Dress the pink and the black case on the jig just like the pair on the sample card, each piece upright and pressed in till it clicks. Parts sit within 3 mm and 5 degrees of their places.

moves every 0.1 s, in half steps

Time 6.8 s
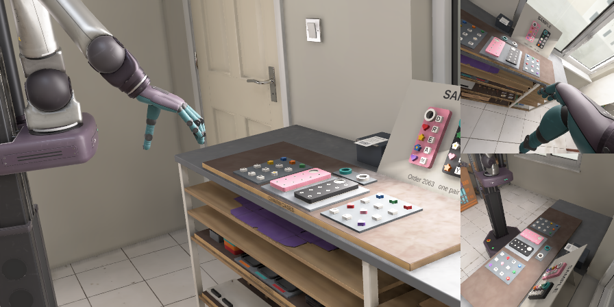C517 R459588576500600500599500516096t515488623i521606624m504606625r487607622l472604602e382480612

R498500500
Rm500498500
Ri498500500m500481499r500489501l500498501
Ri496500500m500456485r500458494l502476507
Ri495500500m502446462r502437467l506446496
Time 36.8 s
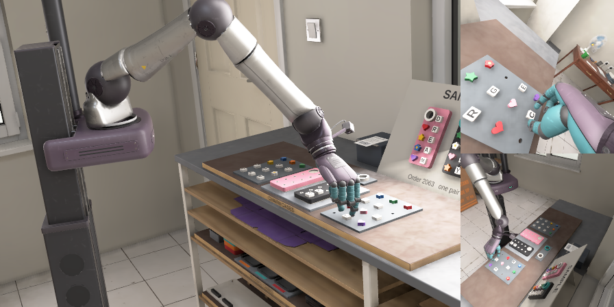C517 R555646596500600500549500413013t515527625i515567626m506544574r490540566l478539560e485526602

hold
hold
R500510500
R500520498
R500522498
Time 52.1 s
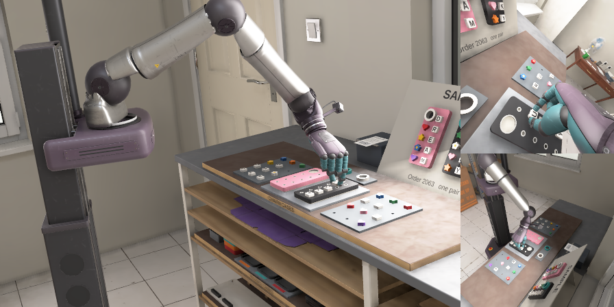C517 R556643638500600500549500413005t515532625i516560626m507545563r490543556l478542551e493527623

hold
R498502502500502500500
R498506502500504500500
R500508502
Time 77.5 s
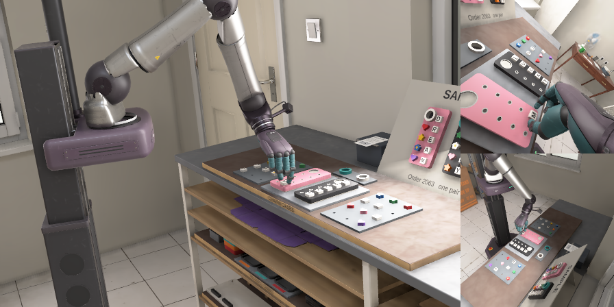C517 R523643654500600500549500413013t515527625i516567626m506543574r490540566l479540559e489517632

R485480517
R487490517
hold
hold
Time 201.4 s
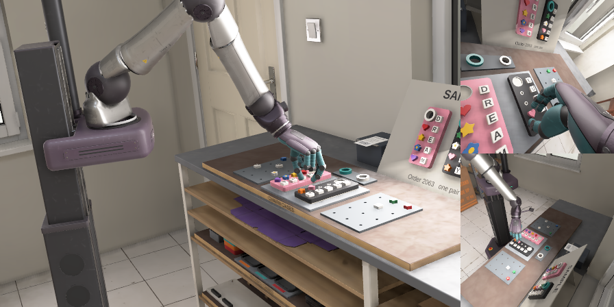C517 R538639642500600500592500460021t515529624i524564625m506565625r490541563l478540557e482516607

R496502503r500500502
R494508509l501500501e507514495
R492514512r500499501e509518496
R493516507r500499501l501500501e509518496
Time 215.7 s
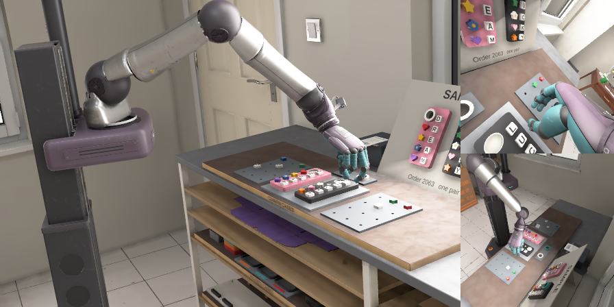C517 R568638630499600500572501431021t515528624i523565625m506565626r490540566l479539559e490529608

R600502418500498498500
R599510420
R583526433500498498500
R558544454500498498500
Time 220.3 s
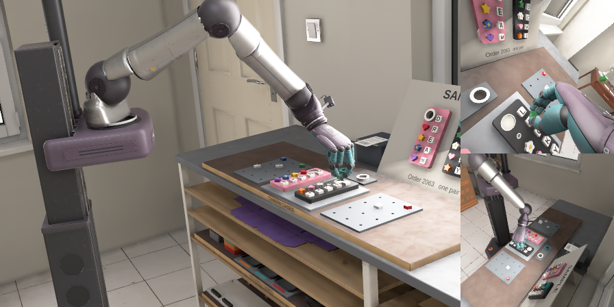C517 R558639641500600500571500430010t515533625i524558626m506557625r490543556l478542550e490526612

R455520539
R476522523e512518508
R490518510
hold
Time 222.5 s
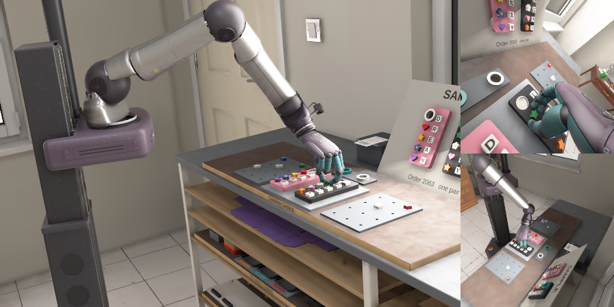C517 R553645647500600500571500429021t515527625i524564625m506562624r490541557l478541552e493530615

R500498498t500501500m500505501r500499504l500500504
Rt500501499m500505501l501499504
Rr500500502
Rt500501500m501505502r500500502l501499503
Rr500500502
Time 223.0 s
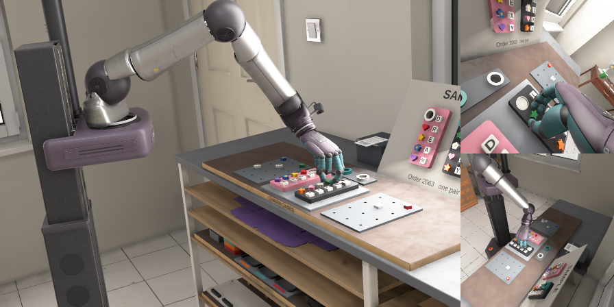C517 R553644647500600500571500429021t515528624i524565626m506564624r490540563l479539558e493530615

R500492498m501505502r500500502
R500478498m500505502r500500502
R497470505r500500502
R493472516m500502501
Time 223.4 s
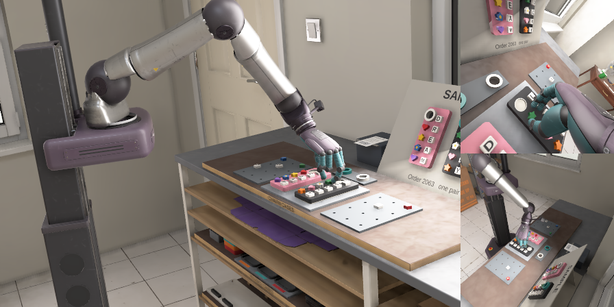C517 R553642647500600500571500429022t515529625i524565626m507568626r490540565l479539559e492528615

R492480520m500498499
R495490515m500497499
Rm500497499
hold
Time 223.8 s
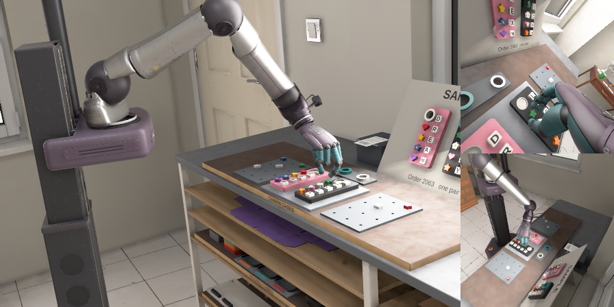C517 R552639649500600500571500429021t515529625i524565626m507566626r490540566l479539559e491526616

hold
R497504505
R496510511
R496514511
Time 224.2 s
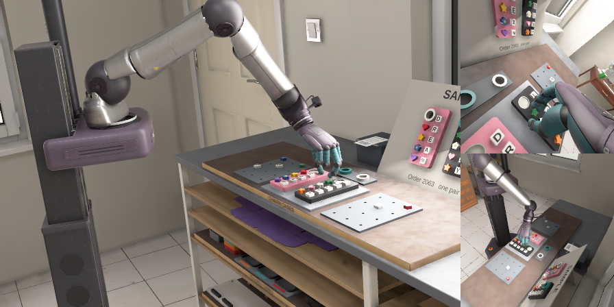C517 R552641651500600500571500429021t515529625i524565626m507565625r490540566l479539559e492527617

R497514505
R498514500
R498514498
R498518500
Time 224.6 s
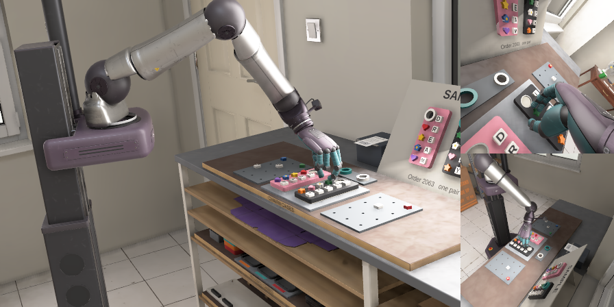C517 R552643651501600500571499429020t515529625i524565626m506564624r490540566l479539559e493529618

R496520501
R494520501
hold
Rm500503504
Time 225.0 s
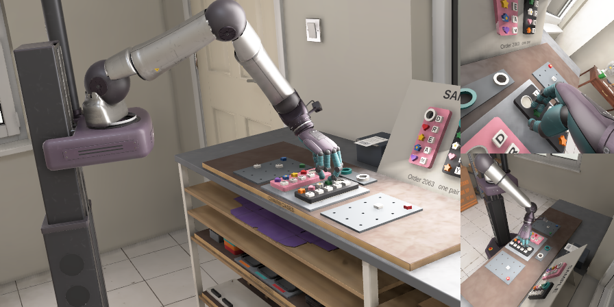C517 R552644650501600499571498429020t515529625i524565626m506562623r490540566l479539559e493530618

Rm500504505
R493514503
R493512503m500505505
R493502503m500506505
R493490505t500494500i500505500m500513505
R501478516502488502500t500489500i500510500m500520504
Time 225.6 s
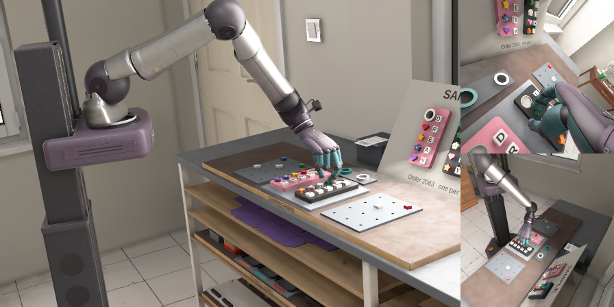C517 R552643651501600499571499429023t515528625i524566626m506565626r490540566l479539559e493529619

R513470528502476502500m500520502
R530472551502468500500m500508499
R544480571502464500500m500496498
R553492588500464500500m500493498
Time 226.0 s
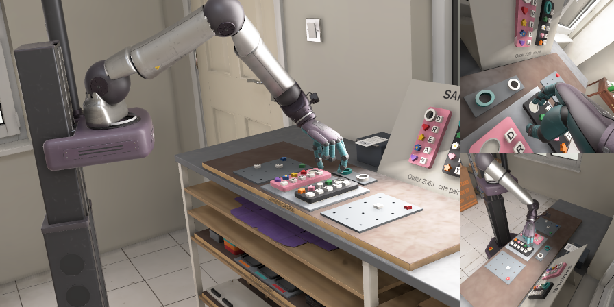C517 R556639659500600500581500442044t515518625i524575626m506581627r490540566l479539559e493527620

R558498591500464500500e521536537
R554510589500464500500e524546538
R548524580502464498500
R534538561502464498500
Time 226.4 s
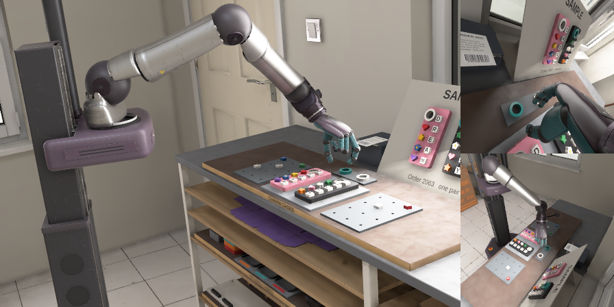C517 R566640675499600500592500461042t515518625i524575626m506576626r490540566l479539559e497534627

R521544535502466498500
R509534515500476500500
hold
hold
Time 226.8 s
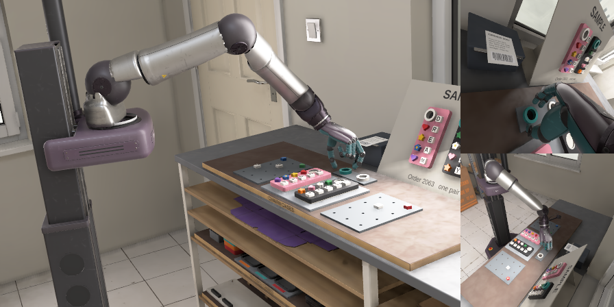C517 R569646679499600500597500476042t515518625i524575626m506576626r490540566l479539559e498540629

hold
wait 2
R499498496
hold
R499498496
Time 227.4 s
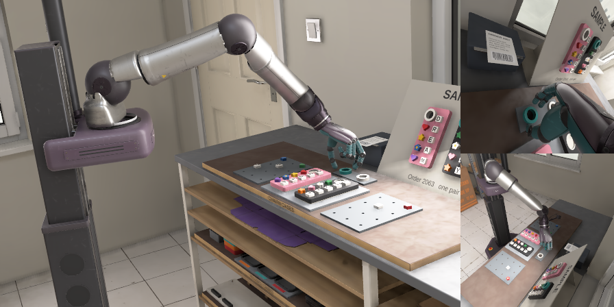C517 R569646679500600500597500476042t515518625i524575626m506576626r490540566l479539559e498540628

hold
hold
R500510498
R500520500
R500520500
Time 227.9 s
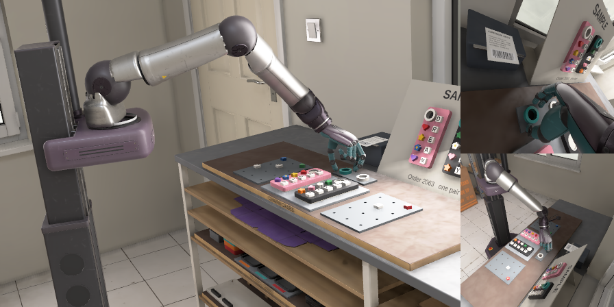C517 R569649679500600500597500476042t515518625i524575626m506576626r490540566l479539559e499541629

R498512500
R498504500
hold
Rm501499500
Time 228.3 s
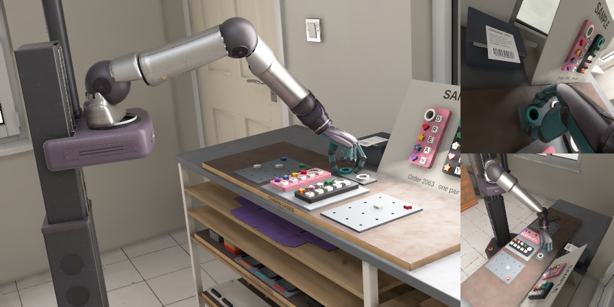C517 R570649679500600500597500476042t515518625i524575626m506576625r490540566l479539559e499542629

Rt500505500i500494500m501495500
Rm500495500
Rt500506500i500494500m500495500
Rt500506500i499499500m500495500
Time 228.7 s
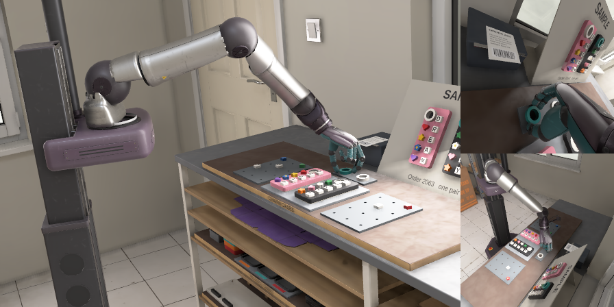C517 R570649679500600500597500476034t514521625i525571626m506570625r490540566l479539559e499542629

Rt501506500m500495500
Rt501502500m500498500
Rt501506499i499494499m500498499
Rt501510497i500493498m500496498r500500497l500500498
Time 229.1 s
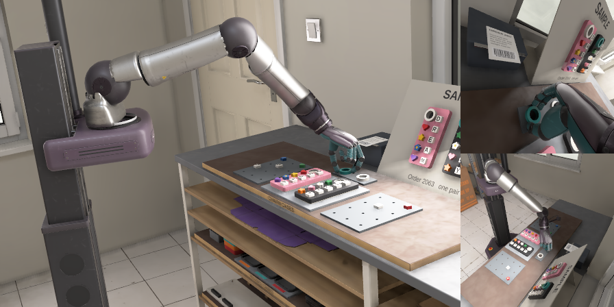C517 R570649679500600500597500476032t515522625i523570626m507569626r490540566l479539559e499542629

Rt501511497
Rt501511498m500495499r500500497l501500497
Ri499496500r500500497
Rr500500497l501501498
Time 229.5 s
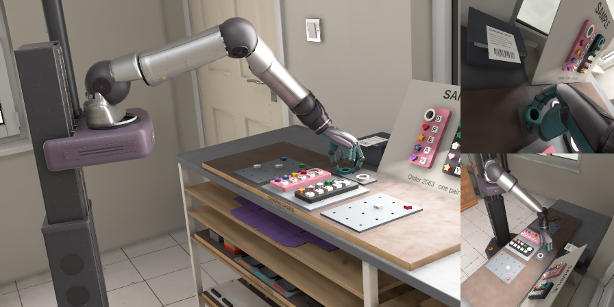C517 R570649679500600500597500476029t515523625i524568625m507568625r490540562l479539556e499542629

Rr500500497l500500498
hold
Rr500501497l500500498
R498494498
R497482496
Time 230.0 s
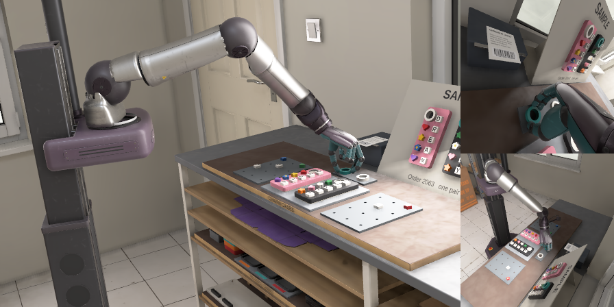C517 R570649679500600500597500476029t515523625i524567626m507568626r491541558l479540553e499542629

R494460489r499501498l500501498
R490442478
R479442445
R467456415500498500500m499495498r500502499l500501499e468446429
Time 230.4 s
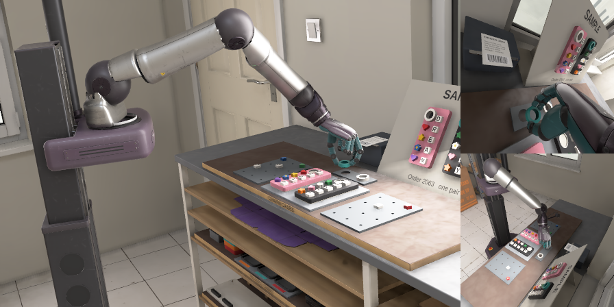C517 R568642676500600500597500476029t515524625i524568626m507568626r490542556l478541551e497535625

R458476388
R455490384
R460506398
R469518420500498500500
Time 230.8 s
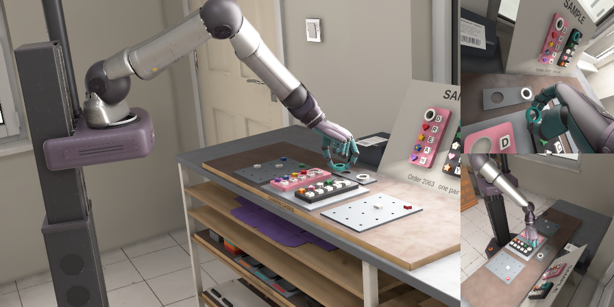C517 R561639657500600500597500477029t515524625i523568626m506568625r490543556l478542551e490527612

R483524452
R494522477
R500514492
hold
